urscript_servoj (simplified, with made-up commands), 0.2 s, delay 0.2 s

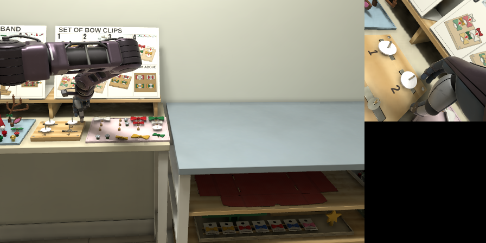R joints 89 39 -118 105 55 -30 42, 498 -53 49, 0 2 -100, 70 72 1, 47, tips 12 8 105, 20 67 106, 5 68 105, -8 34 54, -18 34 48. Torso joints 612. Base. Camera -618 -817 578, 88 28 -38, 31 -95 3
servoj([1.5581, 0.6829, -2.0518, 1.8329, 0.9543, -0.5256, 0.7285])
rq_move(106)
set_thumb([0.012, 0.008, 0.105])
set_index([0.020, 0.067, 0.106])
set_middle([0.005, 0.068, 0.105])
set_ring([-0.008, 0.034, 0.054])
set_little([-0.018, 0.034, 0.048])
set_torso([0.612])
set_base([0.000, 0.000, 0.0000])

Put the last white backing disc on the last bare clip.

servoj([1.4991, 0.8293, -1.9699, 1.8325, 0.8387, -0.6474, 0.9225])
rq_move(112)
set_thumb([0.012, 0.010, 0.105])
set_ring([-0.008, 0.034, 0.055])
set_little([-0.018, 0.033, 0.050])
set_torso([0.614])
set_base([0.000, 0.000, 0.0001])
